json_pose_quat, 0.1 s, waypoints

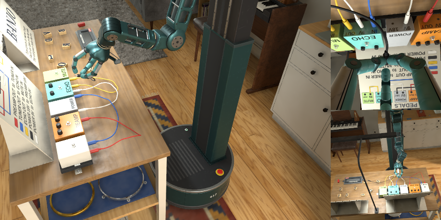R 526 -66 990, 69 -6 -73, 49 78 39, 13, tips 0 -8 148, 10 6 150, -21 12 151. Base. Camera 675 926 1668, -35 -65 -68, -89 46 1
{"arm": {"position": [0.526, -0.066, 0.990], "rotation": [0.358, 0.321, 0.872, 0.095], "gripper": 0.013, "thumb": [0.000, -0.008, 0.148], "index": [0.010, 0.006, 0.150], "middle": [-0.021, 0.012, 0.151]}, "base": [0.000, 0.000, 0.000]}

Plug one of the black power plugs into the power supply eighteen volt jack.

{"arm": {"position": [0.508, -0.040, 0.911], "rotation": [0.263, 0.274, 0.923, 0.060], "gripper": 0.028, "thumb": [0.000, 0.015, 0.132], "index": [-0.023, -0.013, 0.119]}}
